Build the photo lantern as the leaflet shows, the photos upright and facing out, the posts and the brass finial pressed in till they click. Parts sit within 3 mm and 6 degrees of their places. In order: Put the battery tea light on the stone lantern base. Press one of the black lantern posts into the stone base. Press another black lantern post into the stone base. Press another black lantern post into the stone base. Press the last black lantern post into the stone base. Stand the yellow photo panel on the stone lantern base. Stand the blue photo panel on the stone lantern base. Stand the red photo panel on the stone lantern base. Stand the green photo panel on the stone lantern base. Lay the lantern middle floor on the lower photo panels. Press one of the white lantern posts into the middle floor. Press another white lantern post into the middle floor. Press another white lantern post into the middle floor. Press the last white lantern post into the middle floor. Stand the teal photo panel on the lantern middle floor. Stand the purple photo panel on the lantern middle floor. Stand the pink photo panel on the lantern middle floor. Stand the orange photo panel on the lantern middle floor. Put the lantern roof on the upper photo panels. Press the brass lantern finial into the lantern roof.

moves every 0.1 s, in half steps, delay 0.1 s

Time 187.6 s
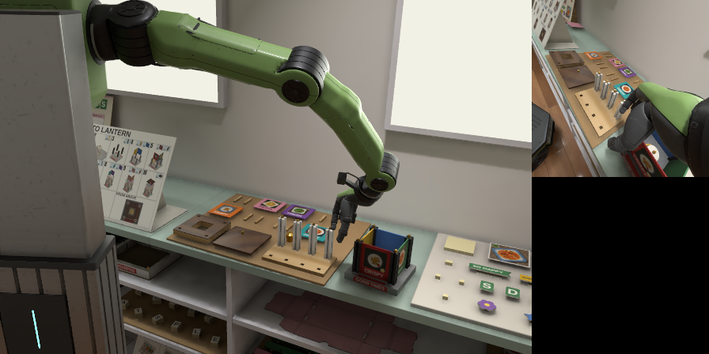C521 R543636517470595493490504599033t515514625i515580625m507543574r490540566e519536481

R473504499t500505499i500494499m500500498r500500499
R491500500t500501500i500498500m500500499r500500501
Rt500506500i500494500m500500498r500500499
Rt500499500i500502500m500500501r500500501
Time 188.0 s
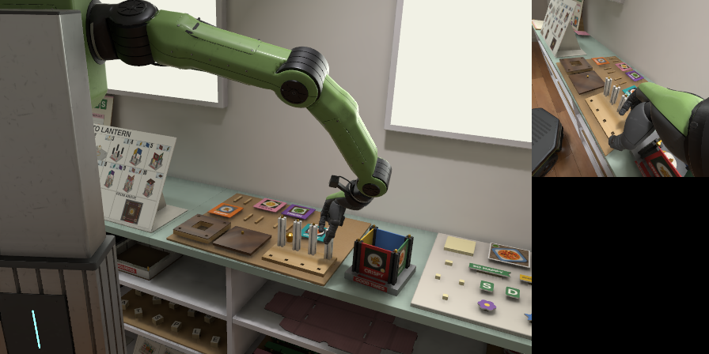C521 R540637517468595494489503599029t515516624i515576625m506543573r490540566e519536480

R500496500t500499500
R500484500e501486503
R500466500500500500500e500468500
R497452501e502456501
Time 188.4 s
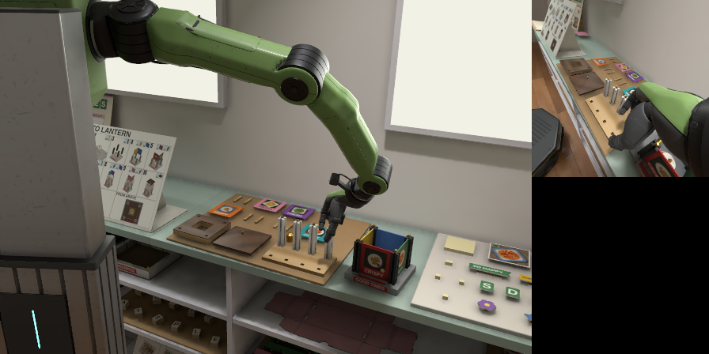C521 R540634517468594494489503599030t515516624i515578625m506543574r490540566e519533480

R497450501e502454501
R497456501e500456500
R498470499e500470500
hold
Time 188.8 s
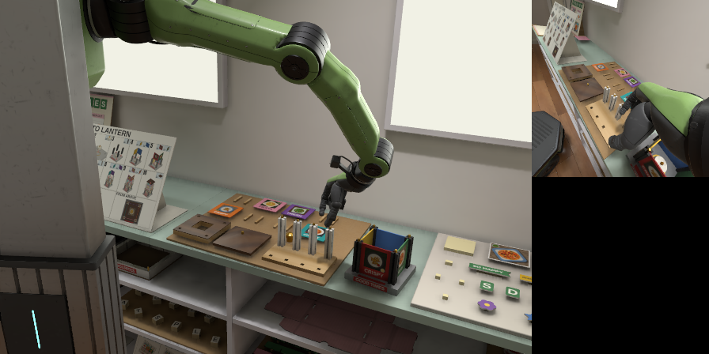C521 R540625517468594494489503599030t515516624i515578625m506543574r490540566e519525480

hold
hold
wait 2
B500500501
B500500506
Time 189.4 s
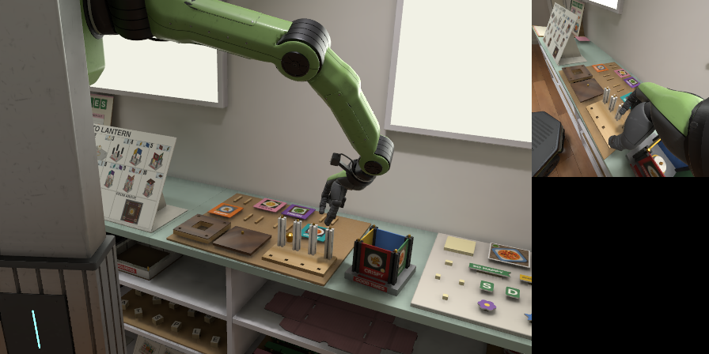C521 R540625517468594494489503599030t515516624i515578625m506543574r490540566e519524480

B500500514
B500500523
R498498503 B500500531
B500500540
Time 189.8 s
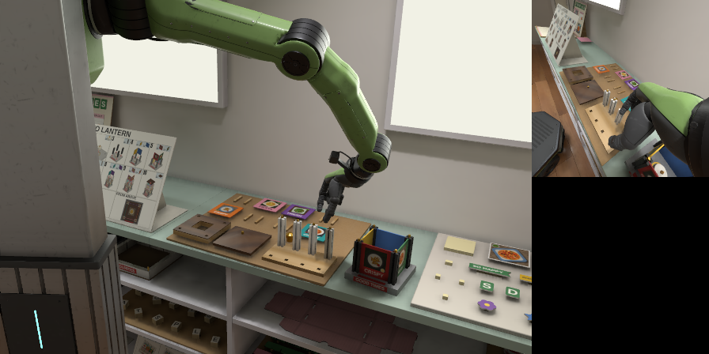C521 R538625522468594493485503599030t515516624i515578625m506543574r490540566e519524485

B500500547
R499500502 B500500554
B500500561
R499500502500498500500 B500500567
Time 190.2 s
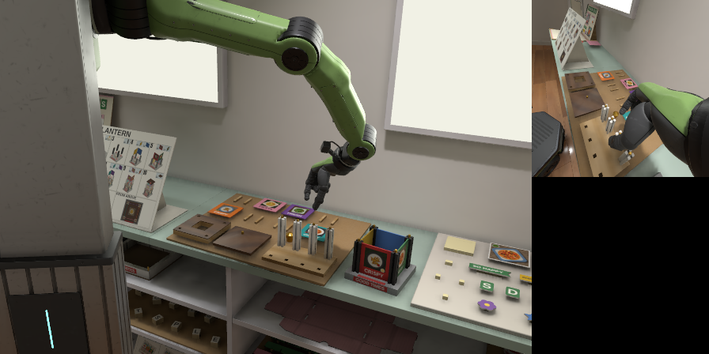C521 R531624545469594488470503595030t515516624i515578625m506543574r490540566e517524507

B500500571
R499498501 B500500575
B500500579
B500500582
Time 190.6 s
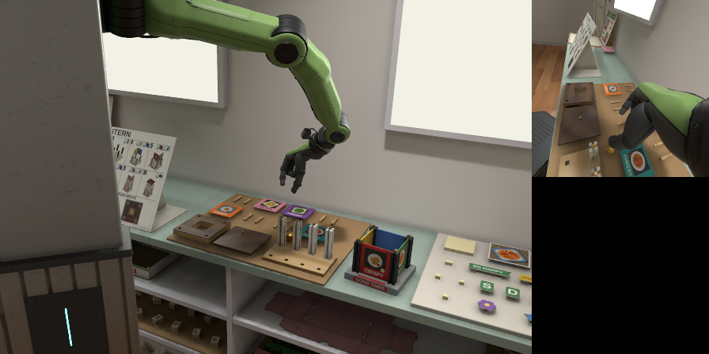C521 R514624573473594481450503586030t515516624i515578625m506543574r490540566e509524534

B500500584
B500500584
B500500584
B500500582
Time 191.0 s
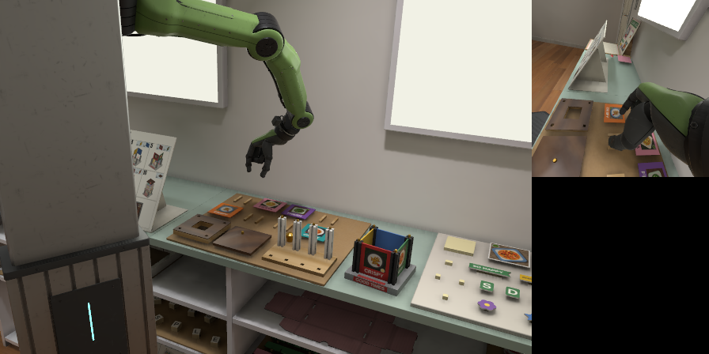C521 R489624599478594475430503571030t515516624i515578625m506543574r490540566e493524561

B500500580
B500500577
B500500573
B500500569
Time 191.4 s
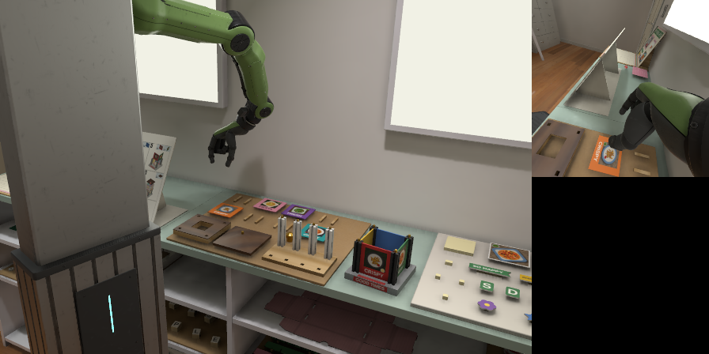C521 R459624618485594470415503553030t515516624i515578625m506543574r490540566e473524581

B500500563
B500500556
B500500549
B500500542
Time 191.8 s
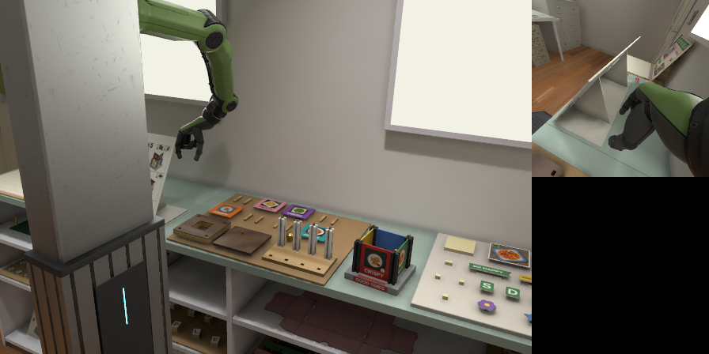C521 R434624628491594468407503537030t515516624i515578625m506543574r490540566e456524593

R502500500 B500500534
B500500526
R502502498 B500500517
R504502498 B500500508
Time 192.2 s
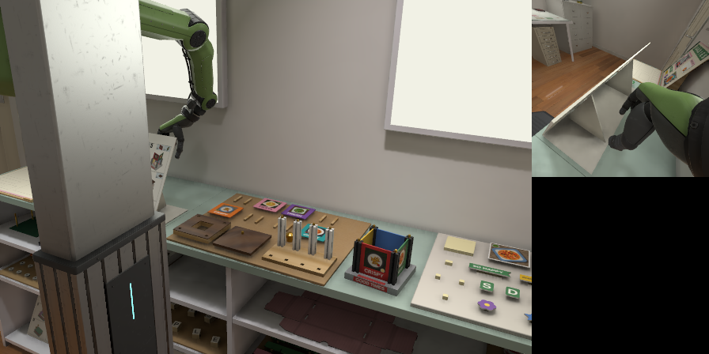C521 R421624631494594468404503528030t515516624i515578625m506543574r490540566e447524598

B494500502
R502500500500502500500 B480500500
R502498498 B465500499
B455500499
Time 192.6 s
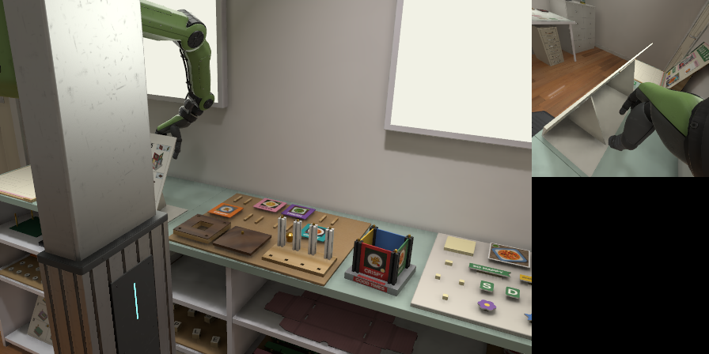C521 R424625629494594467404504527030t515516624i515578625m506543574r490540566e453524595

B455500499
B465500499
B481500499
B495500494
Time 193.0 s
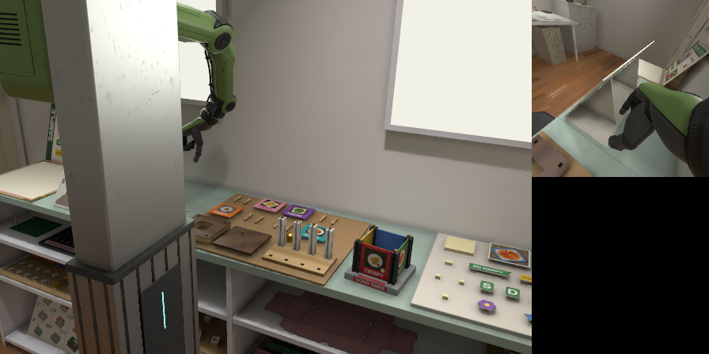C521 R441624621493594468404502528030t515515624i515578625m506543574r490540566e466524589

B501500484
B501500477
B500500482
hold
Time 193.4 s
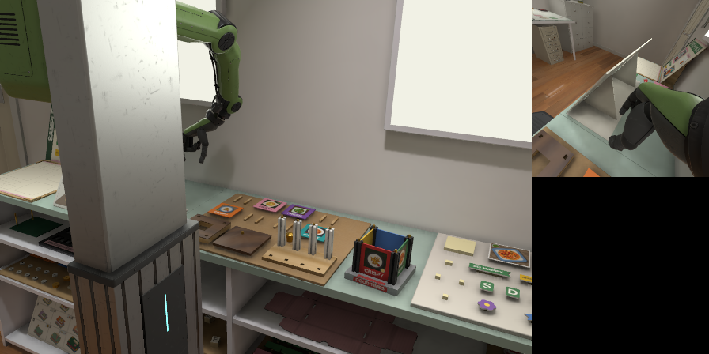C521 R447625620492594468405503532030t515515624i515578625m506543574r490540566e473524586

hold
hold
hold
hold
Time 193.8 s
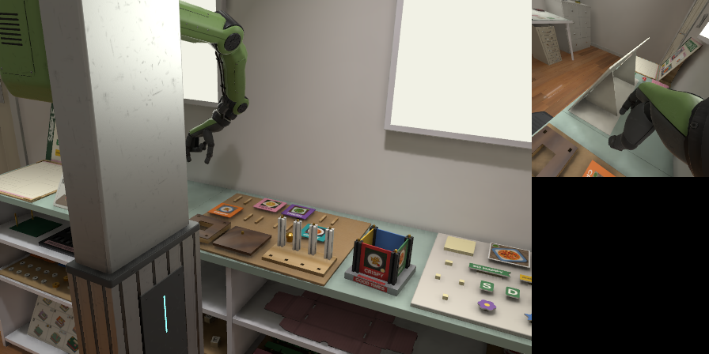C521 R448625620492594468406503533030t515515624i515578625m506543574r490540566e473524585

hold
R505516480502502500500
R506536460502504500500
R510552434504506500500
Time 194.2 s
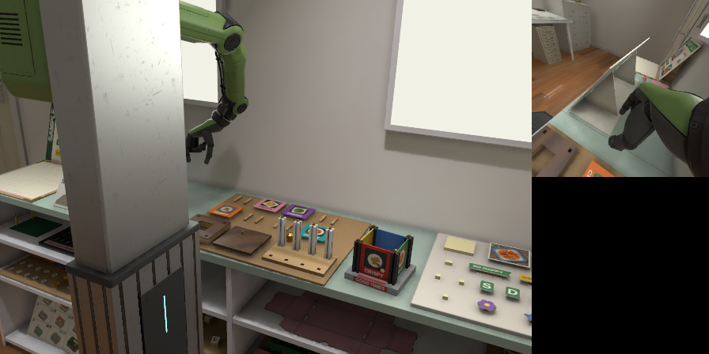C521 R448626619492594468406503533030t515515624i515578625m506543574r490540566e473525585

R511562415506504502500
R506566400508504502500
R494564397510502499500
R484560401512502495500
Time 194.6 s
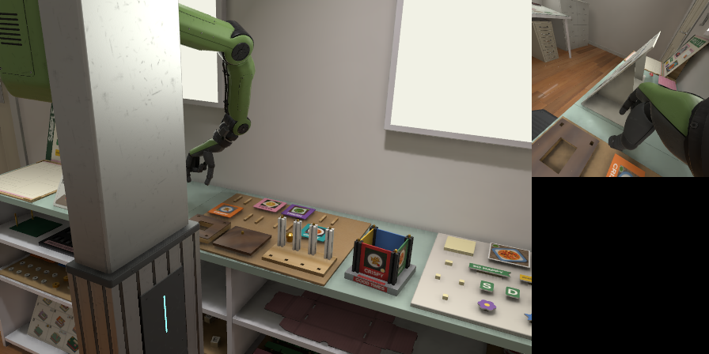C521 R450640599489596473407500537030t515515624i515578625m506543574r490540566e484532571

R479552411512504493500
R484538435513504487500
R490524461511502483500
R495514484509502483500
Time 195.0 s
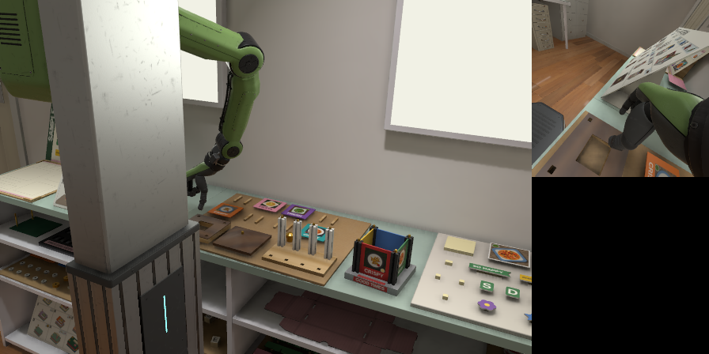C521 R447650584494598482408502539030t515515624i515578625m506543574r490540566e488536563

R496510496507502486500
R498506500504502492500
hold
hold
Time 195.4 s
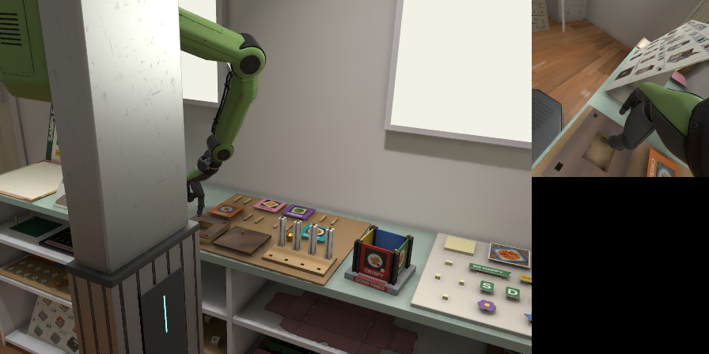C521 R447652582504599487409509541030t515515624i515578625m506543574r490540566e489536561

hold
R500514500504504502500
R500530498510506503500
R502540496512506505500
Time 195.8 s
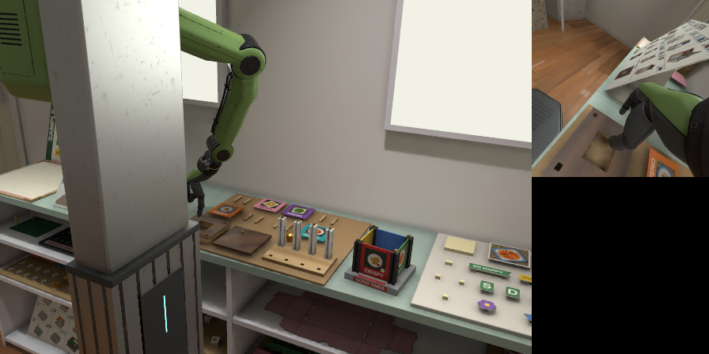C521 R447654582503599489410507543030t515515624i515578625m506543574r490540566e489540557

R502542496514504503500
R500536498510504503500
R498528498508504502500
R498516500504502500500
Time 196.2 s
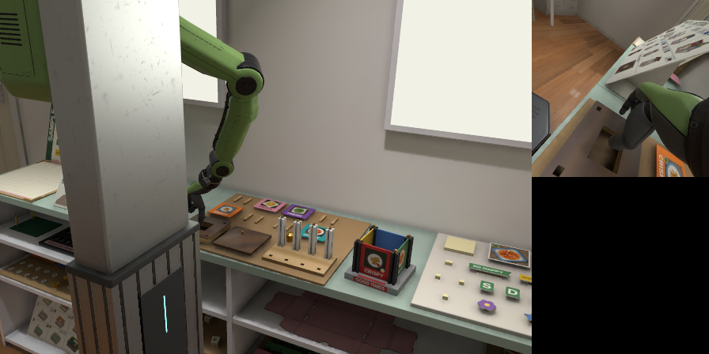C521 R447662582500600498411501546030t515515624i515578625m506543574r490540566e488549549

hold
hold
Rt500505500i500496500
hold
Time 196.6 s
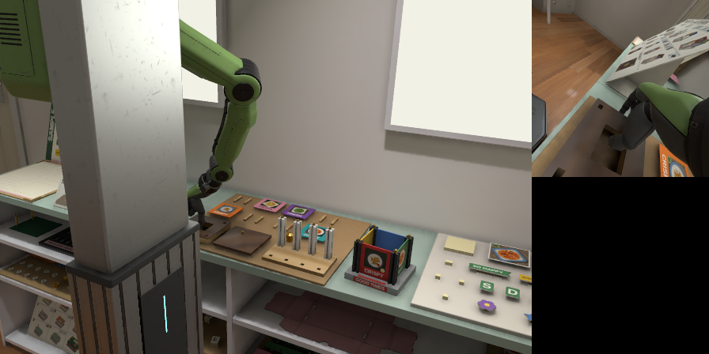C521 R447664582500600499411501546029t515516624i515577625m506543574r490540566e488550548

Rt500505500i500496500
Rt500504500i500496500
Rt500504500i500496500
Rt500504500i500496500
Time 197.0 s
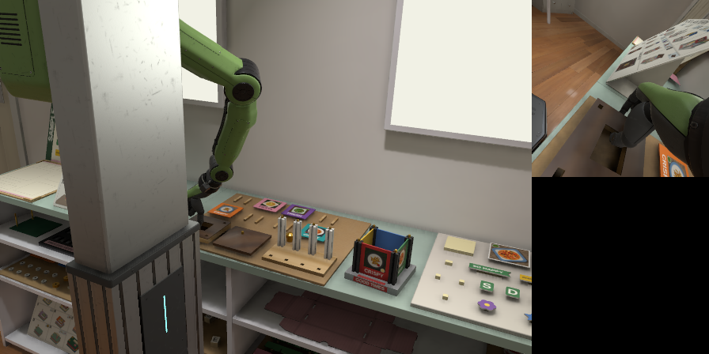C521 R447664582500600499411501546021t515522625i515572625m506543574r490540566e488550548

Rt500501500i500501500
Rt500506499i500494499m500500499r500500499
Rt501514497i502486497m500500497r500500497
Rt501520495i502480495
Rm500500497r500500497
Rt501520495i502481495m500500497r500500497
Rm500500497
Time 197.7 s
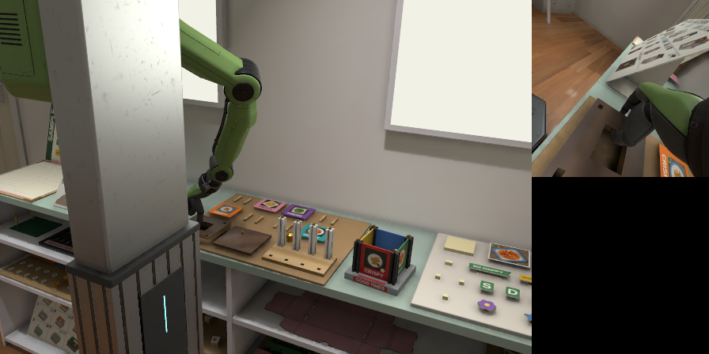C521 R447664582500600499411501546018t515524624i515570625m506544570r490540563e488550548

Rm500500497r500500497
Rm500500497r500500497
R500496500
R500482500496498498500m500500497r500501497
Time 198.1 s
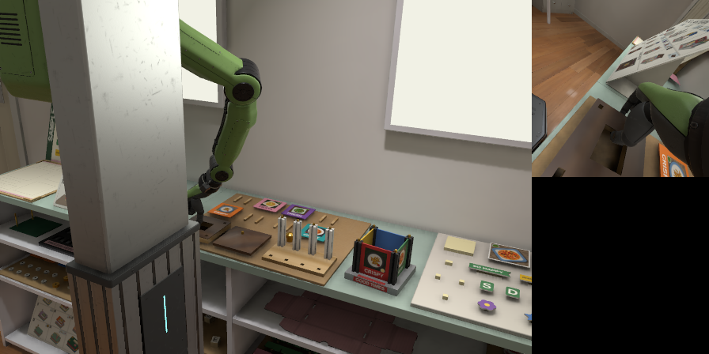C521 R447664582500600499411501546018t515524624i515570625m507544567r490540559e488550548

R496466498492496496500
R485462489490498493500
R469466476491502491500t502520494m500501498r500501499
R454468461493508488500
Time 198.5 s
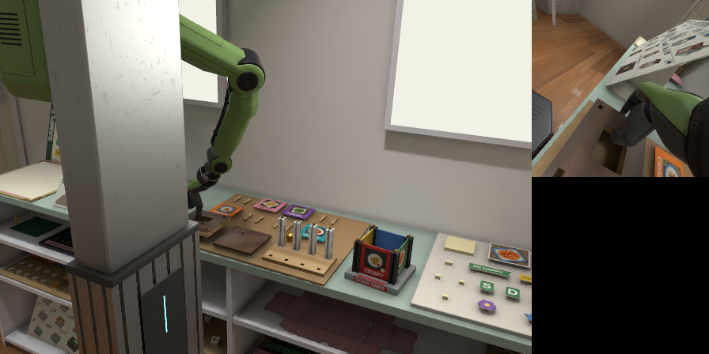C521 R446658581503600494411506545018t515524624i515570625m507544564r490541557e489544553

R447468451493514486500
R445468449495520486500
R449472451497522490500
R458476459496522492500
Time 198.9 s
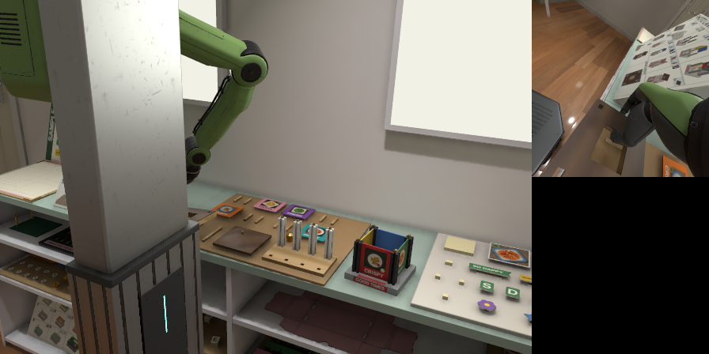C521 R434651570513598488418517554018t515524624i515571625m507545563r490542556e491541552

R472482472496518496500
R487490485498510498500
R496496496
hold
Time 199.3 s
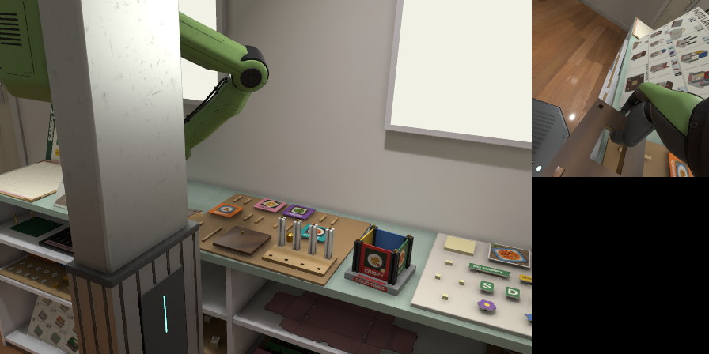C521 R429648565514598485425521562018t515524624i515571625m507545563r490542556e491543550

hold
hold
B500500496
B500500490
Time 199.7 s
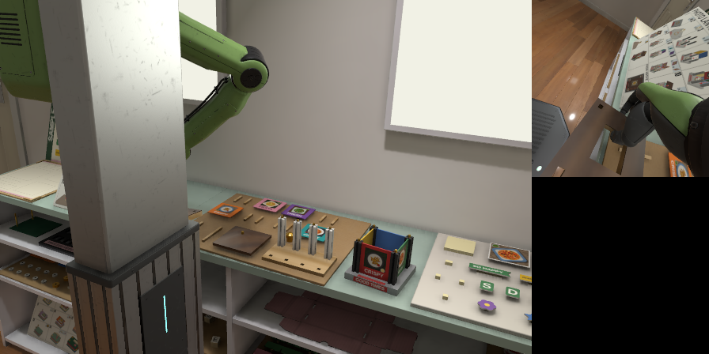C521 R429648565514598485425521563018t515524624i515571625m507545563r490542556e492543549

B500500481
B500500474
R502500498 B500500467
B500500460
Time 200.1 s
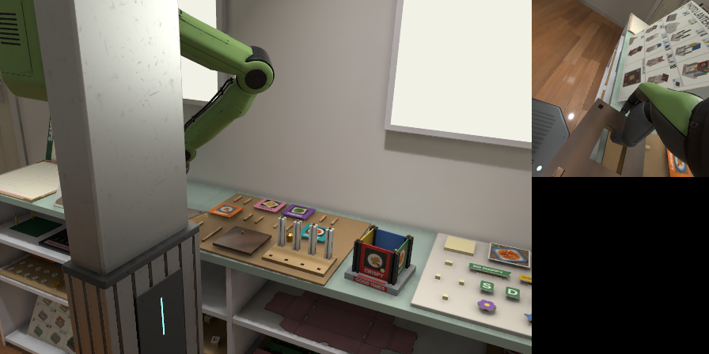C521 R434648564513598484428521567018t515524624i515571625m507545563r490542556e495543546

B500500453
B500500447
B500500442
B500500436
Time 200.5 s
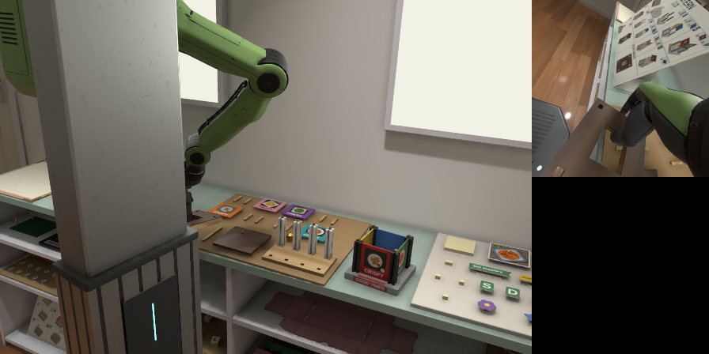C521 R449648559510598482441521578018t515524624i515571625m507545563r490542556e506543530

B500500431
B500500427
B500500424
R502498499 B500500420
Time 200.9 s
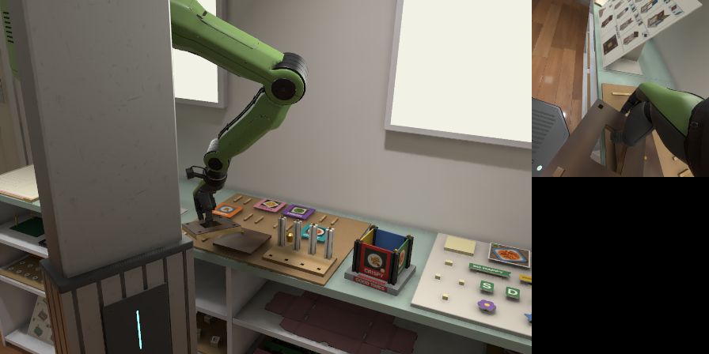C521 R466648550506598480459521589018t515524624i515571625m507545563r490542556e516543510

B500500418
B500500416
B500500415
B500500414
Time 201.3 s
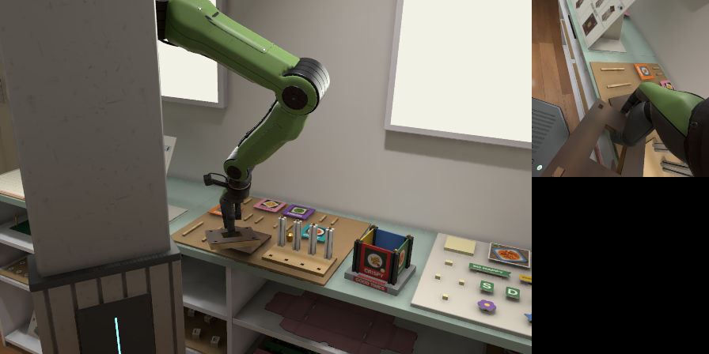C521 R483648535501598479482521596018t515524624i515571625m507545563r490542556e521542484

B500500414
B500500415
B500500417
B500500419
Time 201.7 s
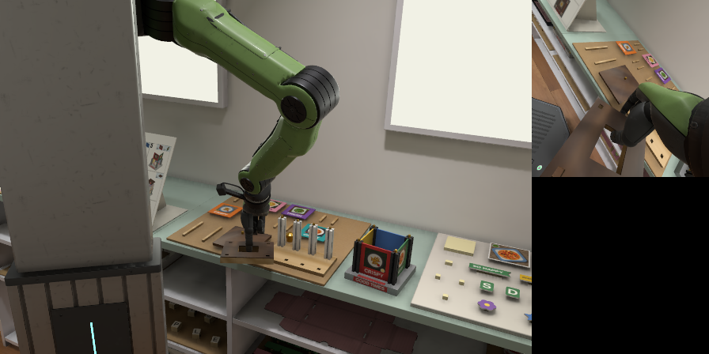C521 R496648516496598480506521598018t515524624i515571625m507545563r490542556e520542457

B500500422
Rt500519495i503480495r500501500 B500500426
B500500430
B500500435
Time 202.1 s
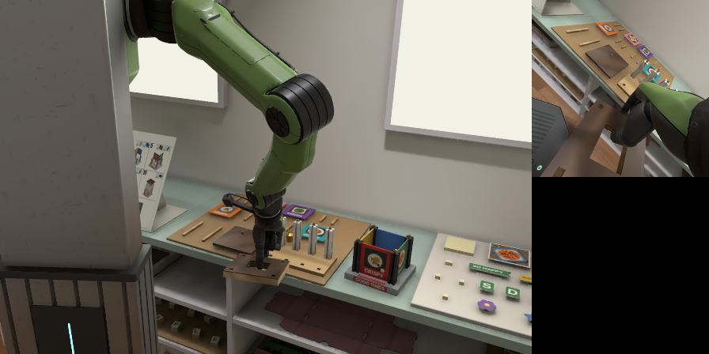C521 R503648497492598481528521594018t514524624i515571625m507545563r490543556e514542434

B500500440
B500500445
B500500451
B500500458
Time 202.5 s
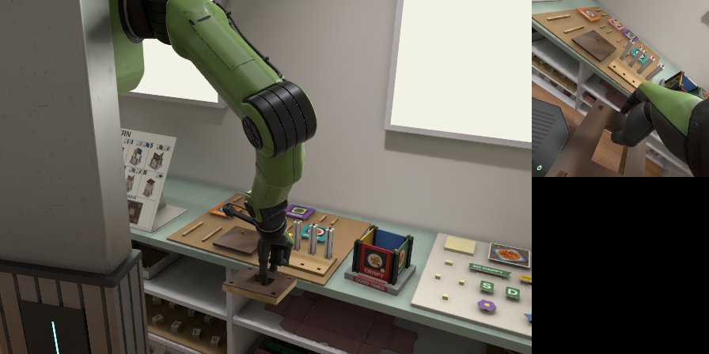C521 R506648482488598483543521588018t514524624i515570625m507545563r490543556e506543419

R498498501t503519495 B500500465
B500500472
B500500480
B500500487
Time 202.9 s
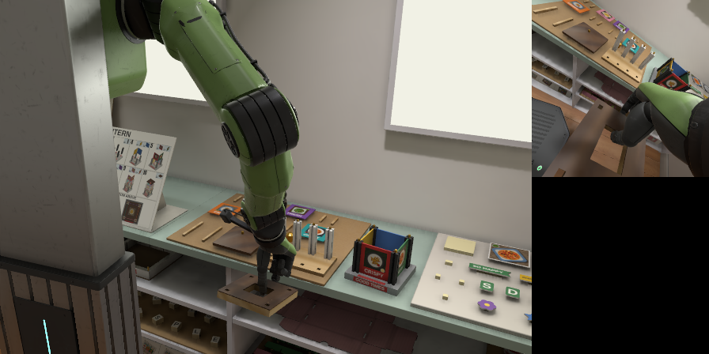C521 R506648475487598484551521584018t515524624i515570625m507545563r490543556e500543411

hold
hold
hold
R521494518498512498500 B500500500
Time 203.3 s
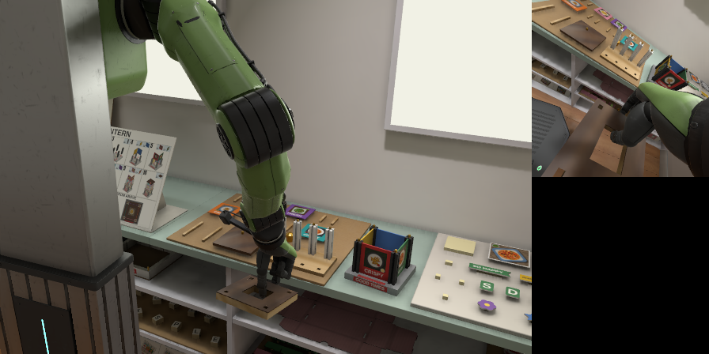C521 R506648474487598484551521583018t515524624i515570625m507545563r490543556e499543410

R547490540499526496500
R573482562502540492500
R591476575504552489500
R600470579507560485500
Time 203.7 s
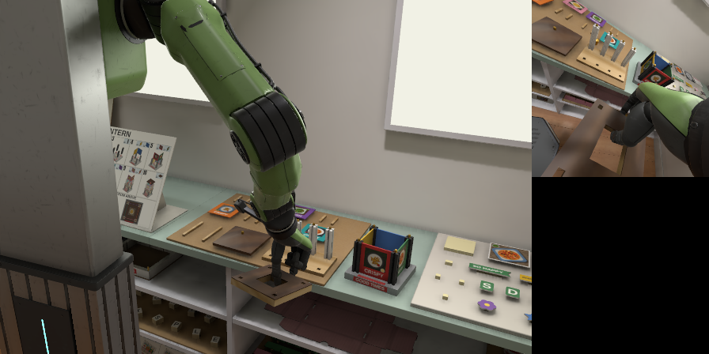C521 R520645486488599489573516566018t515524624i515570625m507545563r490543556e506547417

R603468578507564483500
R605466574508564481500
R608464571508566481500
R614464564508566481500
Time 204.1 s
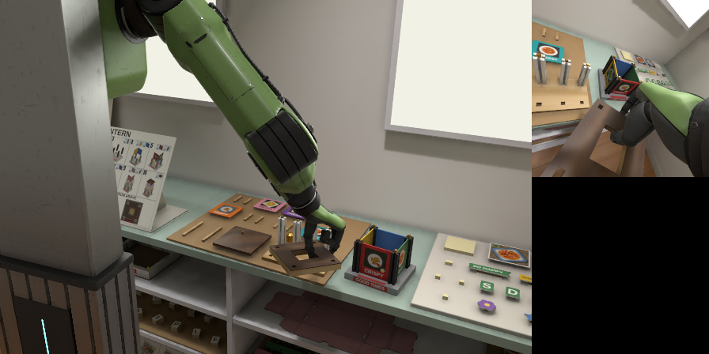C521 R542638502498600498597502525018t515524624i515570625m507545563r490543556e510558429

R619466558505566483500
R622470551501566486500
R624474543498566491500
R622480535499562496500
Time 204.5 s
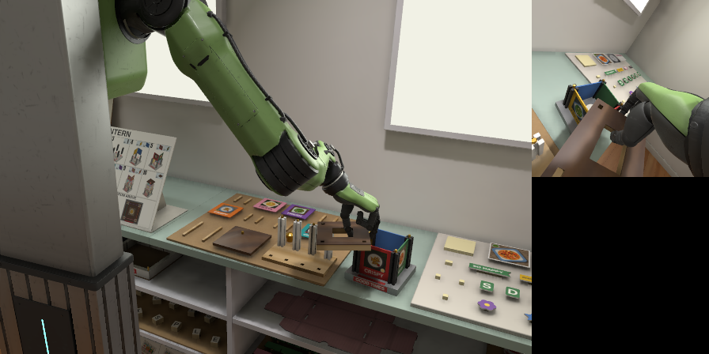C521 R568633513508600499597492477018t515524624i515570625m507545563r490543556e513569451

R611486526500556502500
R587494515501544504500
R560504508503530505500
R531522500503514505500
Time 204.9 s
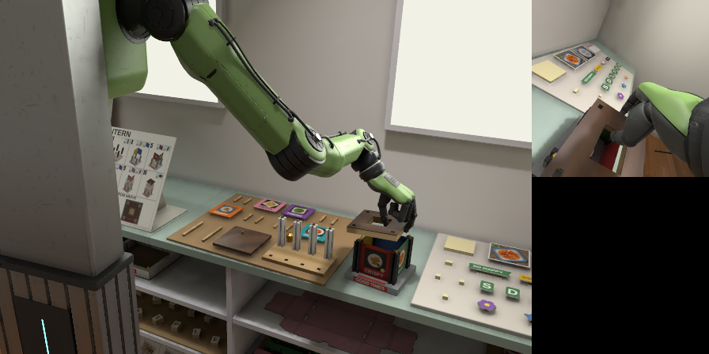C521 R587632518504600497584495446018t515524624i515570625m507545563r490543556e518570474

R509536498503504505500
R498528498504500503500
hold
hold
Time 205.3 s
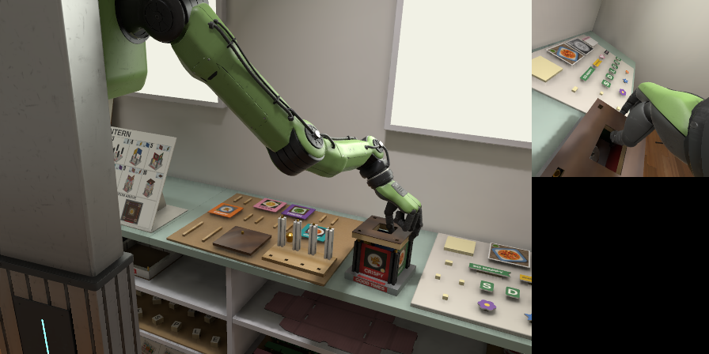C521 R588637517502600499583498444018t515524624i515570625m507545563r490543556e518570477

hold
R500502502
R502504502502500500500
R500506502
R500504502
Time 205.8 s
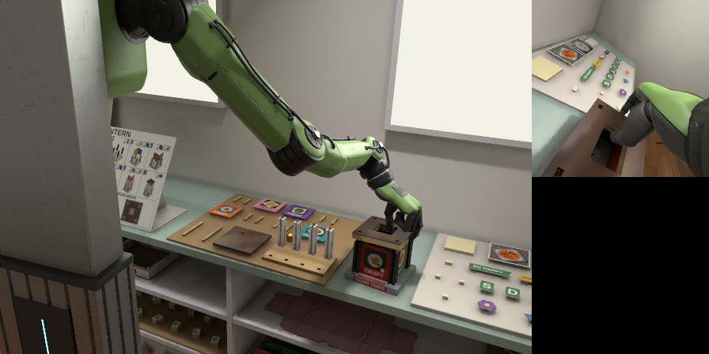C521 R588638517502600500583498445018t515524624i515570625m507545563r490543556e518570477

hold
hold
hold
R498502502
R498504502
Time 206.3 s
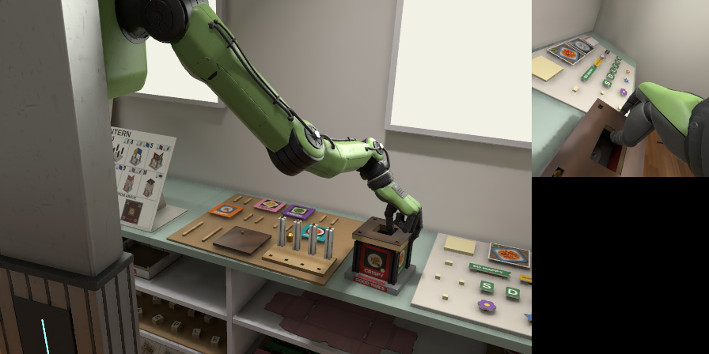C521 R588638518502600500583498445018t515524624i515570625m507545563r490543556e518570478

R498506500502500500500
R500508502
R500510502
R500508502
